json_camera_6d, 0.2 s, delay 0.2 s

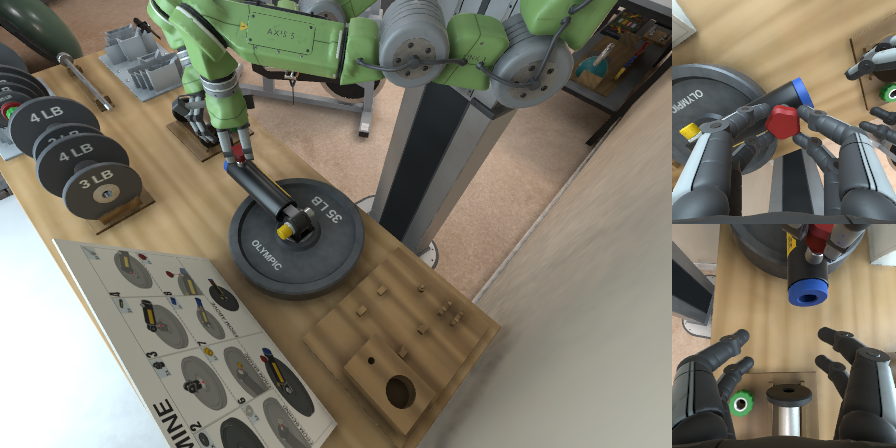R -268 -231 786, 26 82 51, -69 53 -50, 76, tips 18 -46 147, 18 46 147, -18 46 147, -18 -46 147. L -207 -159 690, -5 53 85, -26 -83 50, 28, tips 18 22 147, 18 -23 147, -18 -19 147, -18 19 147. Base. Camera 653, 7 -53 -84
{"right": {"position": [-0.268, -0.231, 0.786], "rotation": [0.679, 0.222, -0.700, -0.688, 0.526, -0.500], "gripper": 0.076, "thumb": [0.018, -0.046, 0.147], "index": [0.018, 0.046, 0.147], "middle": [-0.018, 0.046, 0.147], "ring": [-0.018, -0.046, 0.147]}, "left": {"position": [-0.207, -0.159, 0.690], "rotation": [-0.964, 0.197, -0.180, -0.262, -0.825, 0.500], "gripper": 0.028, "thumb": [0.018, 0.022, 0.147], "index": [0.018, -0.023, 0.147], "middle": [-0.018, -0.019, 0.147], "ring": [-0.018, 0.019, 0.147]}, "base": [0.000, 0.000, 0.000]}

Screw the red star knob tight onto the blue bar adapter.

{"right": {"position": [-0.268, -0.231, 0.786], "rotation": [0.679, 0.222, -0.700, -0.688, 0.526, -0.500], "gripper": 0.076, "thumb": [0.018, -0.046, 0.147], "index": [0.018, 0.046, 0.147], "middle": [-0.018, 0.046, 0.147], "ring": [-0.018, -0.046, 0.147]}, "left": {"position": [-0.207, -0.159, 0.691], "rotation": [-0.869, -0.442, 0.223, 0.493, -0.729, 0.475], "gripper": 0.007, "thumb": [0.018, -0.008, 0.132], "index": [0.018, 0.021, 0.123], "middle": [-0.018, 0.021, 0.123], "ring": [-0.018, -0.022, 0.123]}, "base": [0.000, 0.000, 0.000]}
